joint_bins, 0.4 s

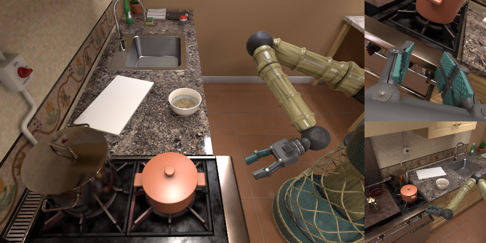R joints 109 50 67 136 30 87 104, 709 -174 981, 87 -15 -46, -18 -98 0, 52. Torso joints 554. Base. Camera 1123 73 1638, -30 -62 -72, -91 42 1

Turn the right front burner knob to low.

94 98 100 112 37 160 162 118 128 128 128 128
